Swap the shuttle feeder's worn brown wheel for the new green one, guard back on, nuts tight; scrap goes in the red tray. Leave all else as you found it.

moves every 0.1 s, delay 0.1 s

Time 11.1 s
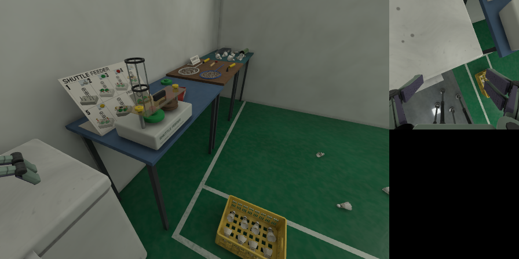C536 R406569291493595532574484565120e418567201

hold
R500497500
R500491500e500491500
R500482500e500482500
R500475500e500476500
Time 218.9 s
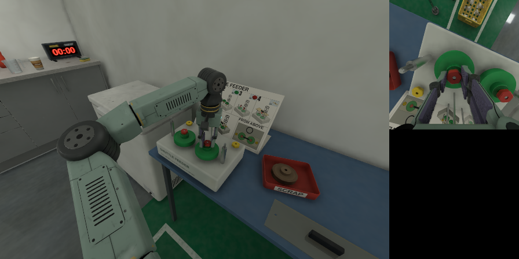C536 R514601369500600500405500532030e443559316

R498500498500521501500
R498500499499516501500
R498500499499512501500
R499500499500509501500
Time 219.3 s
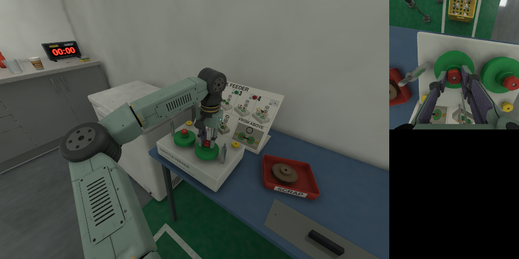C536 R514601369500600500416500554029e443561317

R499500499500508501500
R498500499500508501500
R500500500500500500500
hold
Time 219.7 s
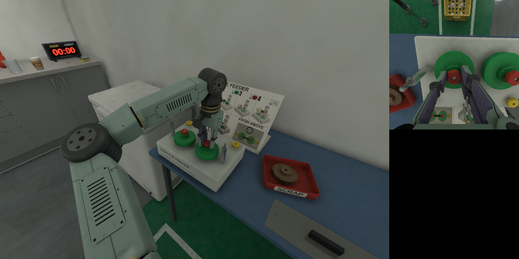C536 R514601369499600500422499562030e443561317

hold
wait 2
R500499500500501500500
R500498500500509500500
R500498500500518500500
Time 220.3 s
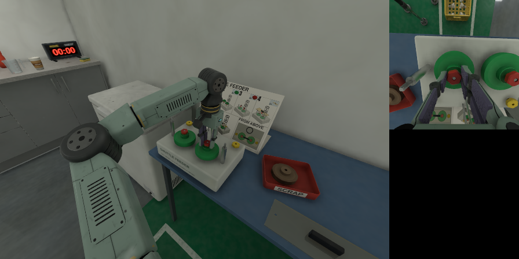C536 R514601369499600500421499561029e443561317

R500498500500516500500
R501498501500510500514
R501498501500505500513
hold
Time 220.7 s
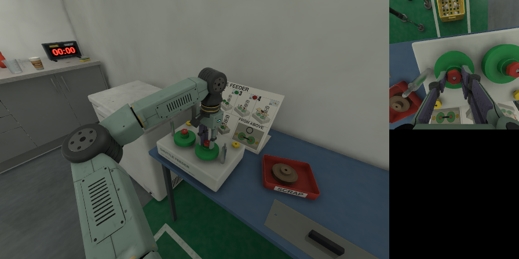C536 R514601369499600500432500573033e443562317

hold
R500499500
R500494499
R500487496501500499540e498487495
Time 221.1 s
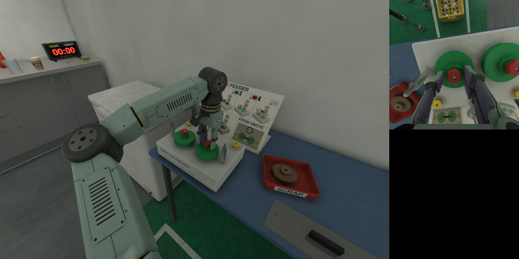C536 R514600369499600500433500574043e444562317

R501478489503500498540e493483490
R503473480504498497540e489486487
R509477470505492495540e486489485
R516485464505483493539
